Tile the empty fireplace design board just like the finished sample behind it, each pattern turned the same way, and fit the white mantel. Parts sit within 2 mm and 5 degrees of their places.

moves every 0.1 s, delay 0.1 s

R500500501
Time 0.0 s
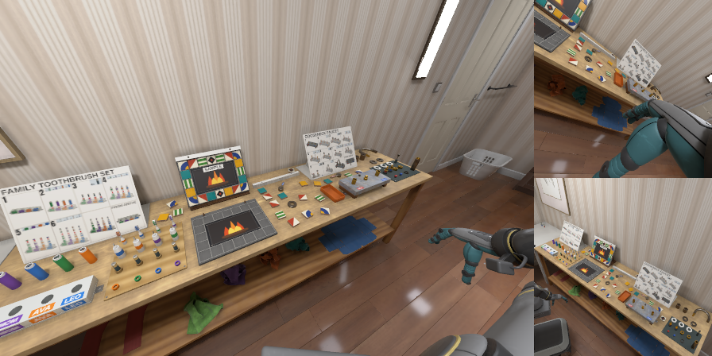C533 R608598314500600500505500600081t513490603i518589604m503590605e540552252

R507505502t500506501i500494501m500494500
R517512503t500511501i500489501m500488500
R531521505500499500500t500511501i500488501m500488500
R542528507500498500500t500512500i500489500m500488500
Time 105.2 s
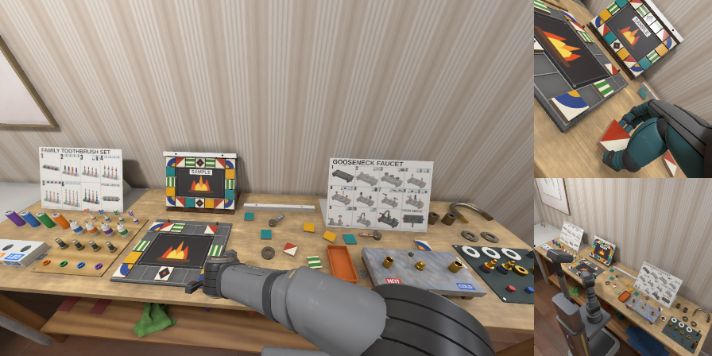C533 R467638326500600502497498600039t513514604i518565605m503566605e527555263

R436503507500506500500e444523512
R442507507500506501500
R454511506501504501500
R469515504
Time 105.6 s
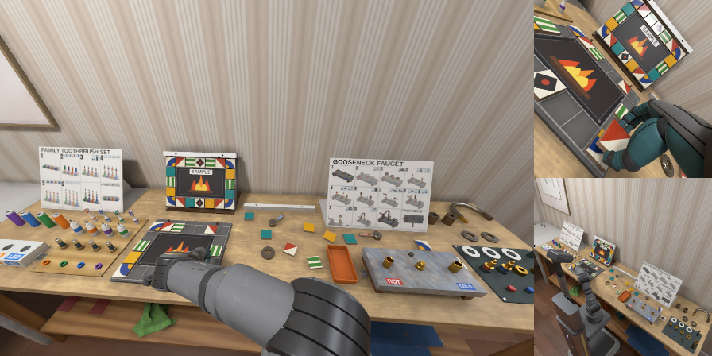C534 R445638329501600501505499600039t513514604i518565605m503566605e508562268

R484514503
hold
hold
hold
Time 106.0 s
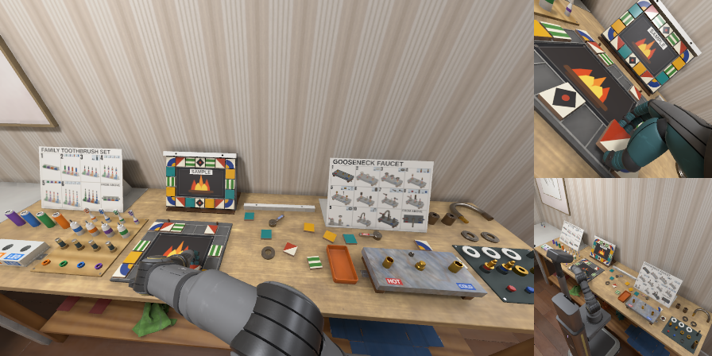C534 R438642329501600502506498600039t513514604i518565605m503566605e504565269

R501499500
hold
R500501500
R500504499
R500507499
R501509499
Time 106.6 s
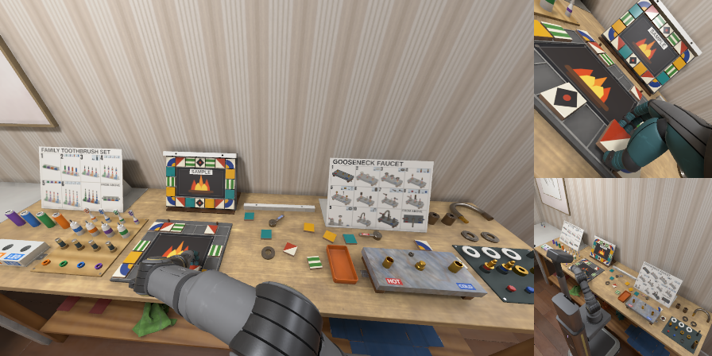C534 R438643329500600502506498600039t513514604i518565605m503566605e503565269

R501509500
R501507500
R501505500
hold
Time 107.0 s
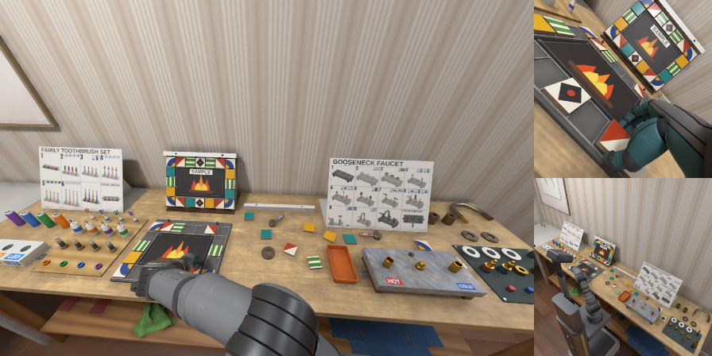C534 R438646329500600502506498600039t513514604i518565605m503566605e502566269

R501502501t500509499i500494500m500496500
R501501501t501500500i500499500m500499500
R501501501499501500500t500499500i500501500m500501500
Rt500499500i500502500m500502500
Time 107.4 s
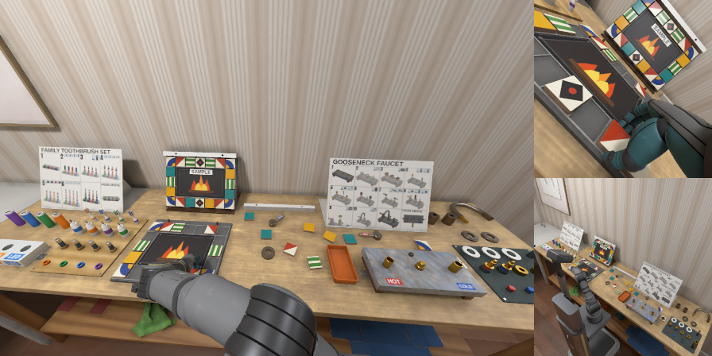C534 R438647329500600502506498600040t513513604i518566605m503566606e502566269

Rt500499500i500502500m500503500
Rt500498500i500503500m500503500
Rt500494500i500505500m500505500
Rt500495500i500504500m500503500
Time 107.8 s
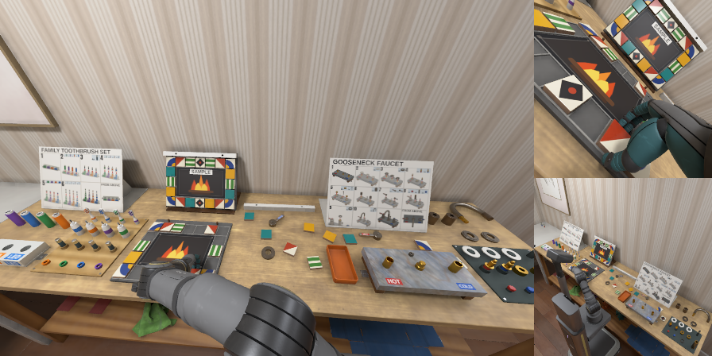C534 R438647329500600501507499600046t513511604i518569605m503569605e502566269

Ri500502500
R501496500
R502484501
R505470502
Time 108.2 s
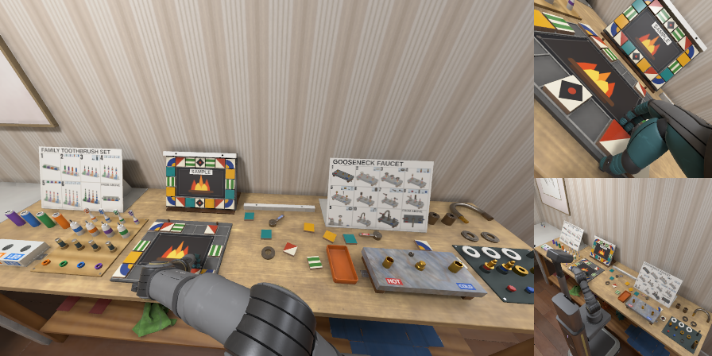C534 R438646329501600501507499600053t513507604i518572605m503572605e502566269

R516458508
R529455514
R543463522
R552474526
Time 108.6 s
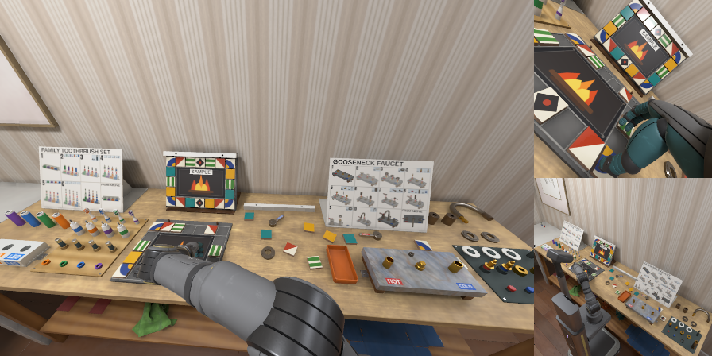C534 R445633332500600501507499600053t513507604i518572605m503572605e509562268

R557485529500501500500
R559492530
R560497531
R561499531500501500500
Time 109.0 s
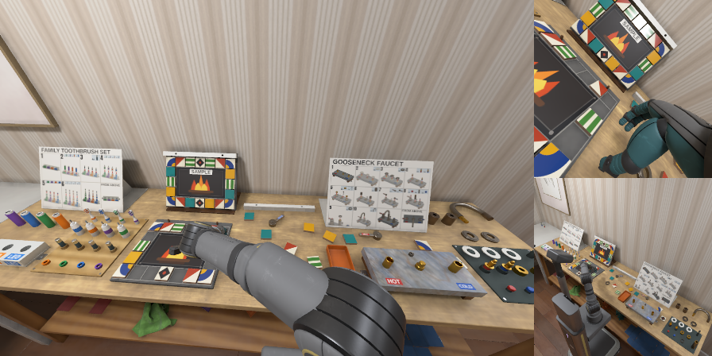C534 R464628342500600501508499600053t513507604i518572605m503572605e521556268

R561499531
R561499531
R561500531500501500500
R561500531
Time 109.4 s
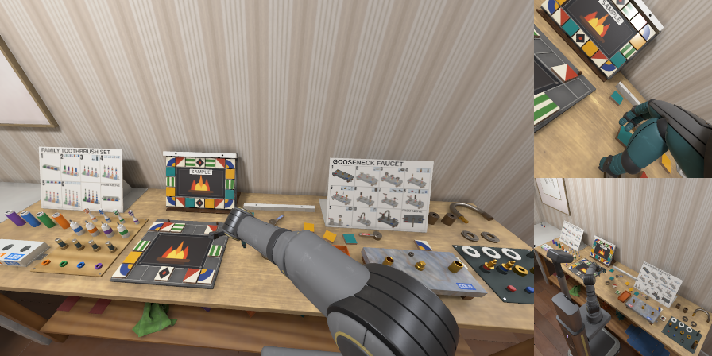C534 R488628354500600501509499600053t513507604i518572605m503572605e531553267

R561500531
R561500531501501500500
R560500530
R561500530
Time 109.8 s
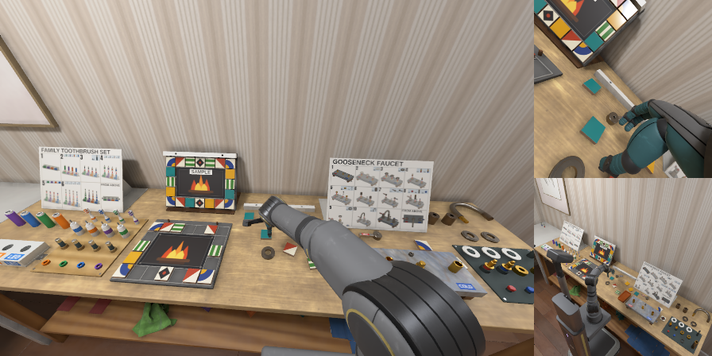C534 R509628365500600502510498600053t513507604i518572605m503572605e534553269

R562499528500501500500
R564500526
R564499522500501499500
R566500517500501499500
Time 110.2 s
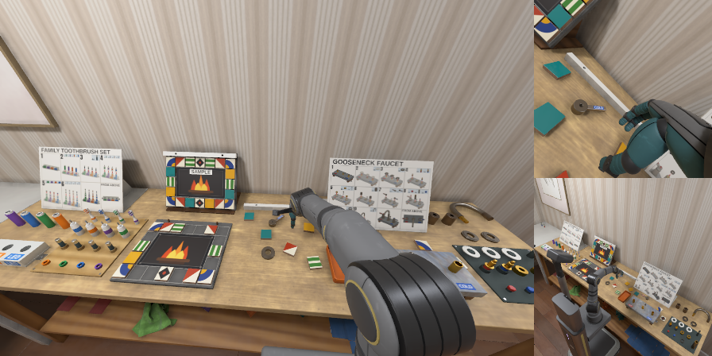C534 R531628374499600501511499599053t513507604i518572605m503572605e536554274

R567500512
R568500507501501500500
R567500501
R567500497
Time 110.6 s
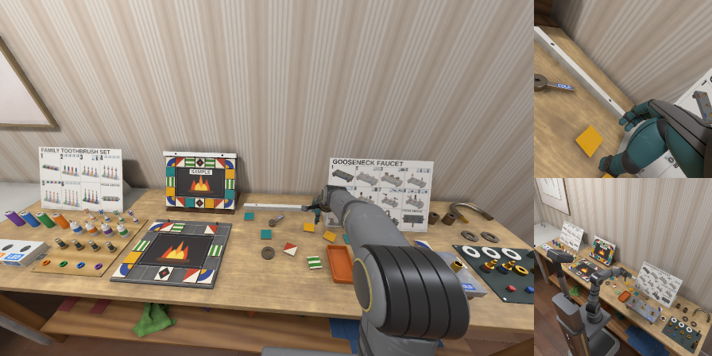C534 R554628377499600502512498599053t513507604i518572605m503572605e541555277

R567500493500501500500
R567500490
R567500488
R566501487
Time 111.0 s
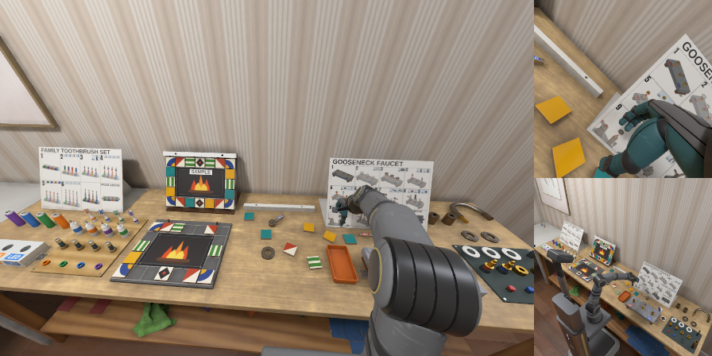C534 R578628374499600502513498599053t513507604i518572605m503572605e547556279

R566500487500501499500
R566500487
R566500487e521511515
R566501487500501500500
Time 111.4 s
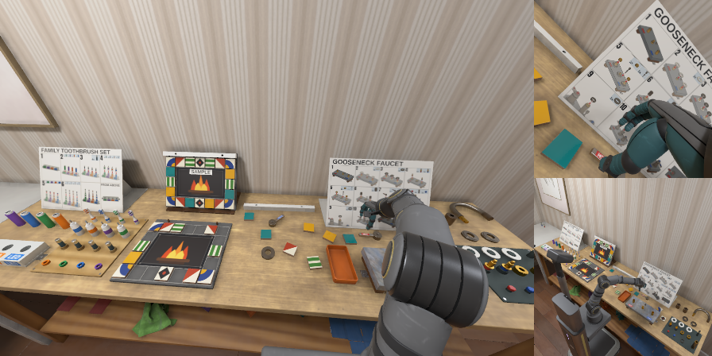C534 R601628369500600502514498599053t513507604i518572605m503572605e554558283

R566501487
R567501487
R566501487
R566503487500501500500
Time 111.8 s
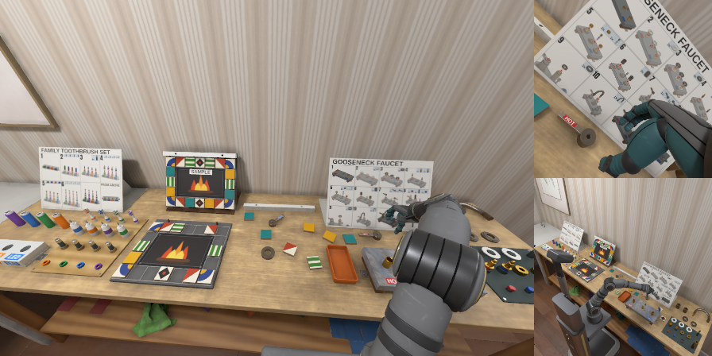C534 R624628364499600502514499599053t513507604i518572605m503572605e565565289

R565507487
R563513488
R554522490
R543530492
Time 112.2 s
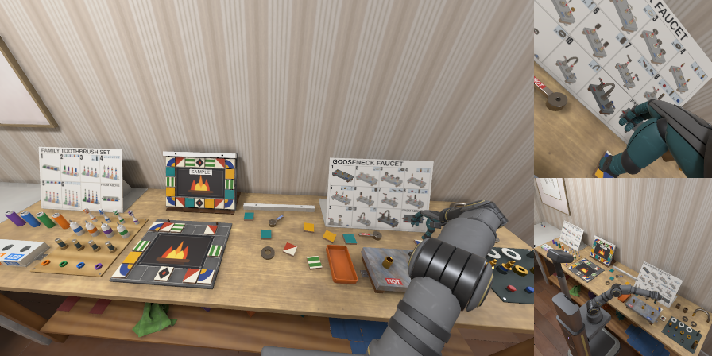C534 R646632360499600501515499599053t513507604i518572605m503572605e580578292

R528532495
R515528497
R506518499500501499500
hold
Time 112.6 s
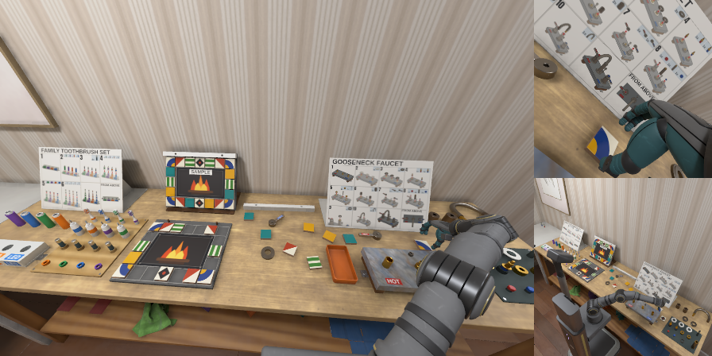C534 R653642358499600501515499599053t513507604i518572605m503572605e586585292

hold
hold
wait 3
R498500500
hold
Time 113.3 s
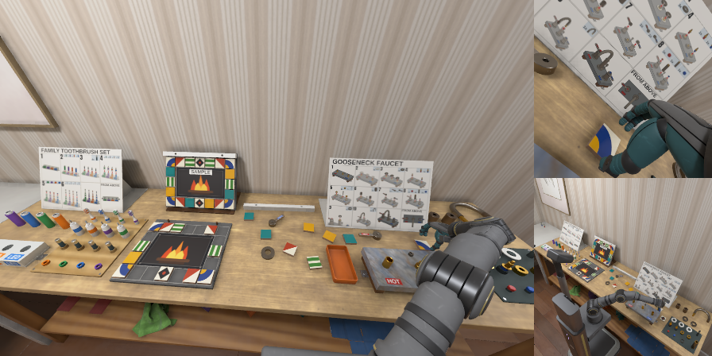C534 R654643358500600501516499599053t513507604i518572605m503572605e586585292

hold
hold
R500500501
R499503502
R499507502
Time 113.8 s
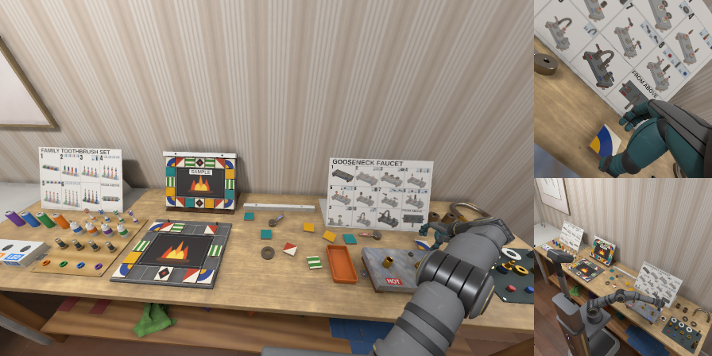C534 R653643359500600501516499599053t513507604i518572605m503572605e585585293

R499512502
R499514501501499499500
R500513500
R500510500t500503500i500497500m501497500
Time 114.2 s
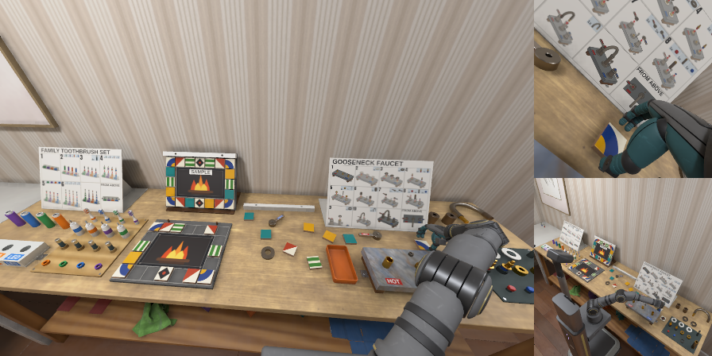C534 R653648359500600502515498599053t513507604i518572605m503572605e586586293

R500507500t500506500i500495500m501495500
Ri500495500m500495500
Rt499505500i500495500m500495500
Rt499504500i500495500m500495500
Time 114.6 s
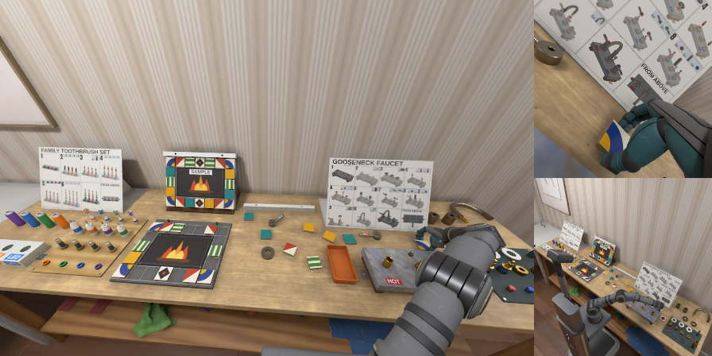C534 R653650359501600502515498599043t513511605i518567605m503567606e586586293

Rt499500500i500499500m500499500
Rt501507499i500496499m500498499
Rt501515498i500493499m500496499
R500498500t502519496i500490498m500495498
R499486500t501517497m500494499
